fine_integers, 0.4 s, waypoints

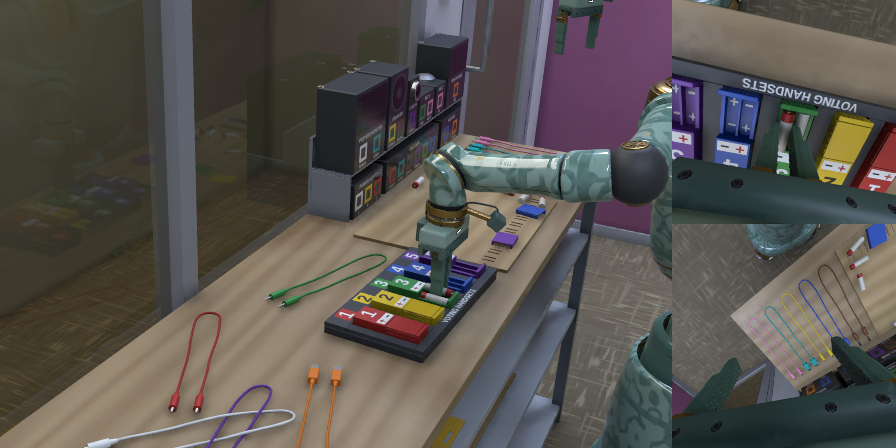R 479 -185 1109, 0 0 -100, 19 98 0, 110. L 320 606 844, 0 0 -100, -17 99 0, 13. Base. Camera -379 1810 1555, 56 -73 -40, -78 -62 4
47930,-18484,110927,-2945,-31248,-43,11000,31958,60645,84352,2709,-31287,-60,1279,0,0,0

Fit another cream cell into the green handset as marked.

47957,-18477,110928,-2944,-31247,-42,11000,31996,60658,84304,2707,-31295,-41,2779,0,-1,0
